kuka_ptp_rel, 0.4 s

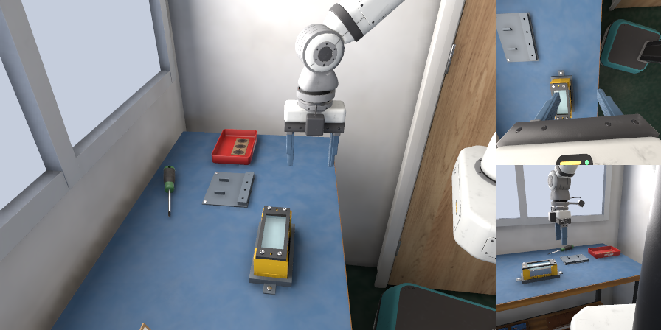R joints -31 21 110 0 50 102, 474 246 990, 0 0 -100, -94 -33 0, 71. Torso joints 493. Camera 318 852 1371, 38 -76 -54, -90 -43 -3

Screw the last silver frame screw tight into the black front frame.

PTP_REL {A1 -0.02, A2 -4.59, A3 5.76, A4 0.00, A5 -1.01, A6 -26.32}
GRIP(100.1)
